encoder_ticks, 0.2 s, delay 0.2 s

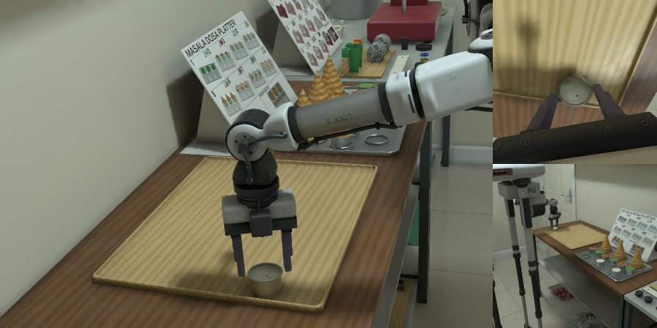R joints -96 95 105 94 87 75 71, 579 416 51, 0 1 -100, -93 -38 0, 63. Torso joints 645. Base. Camera 267 1252 631, 33 -85 -41, -94 -32 -10
950,3124,3240,3123,3035,2901,2854,63,645,0,0,2048

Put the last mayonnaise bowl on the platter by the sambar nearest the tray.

956,3110,3255,3116,3050,2888,2852,57,645,0,0,2048
